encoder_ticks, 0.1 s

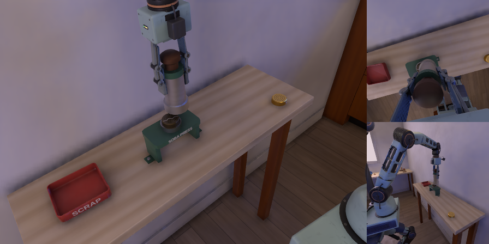R joints 13 27 52 83 -22 81 -148, 496 191 205, 0 -1 -100, 12 -99 1, 52. Torso joints 228. Base. Camera -40 432 597, 67 -32 -67, -49 -87 -8
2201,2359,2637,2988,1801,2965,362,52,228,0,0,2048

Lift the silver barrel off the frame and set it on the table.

2250,2363,2616,2986,1804,2958,344,43,228,0,0,2048
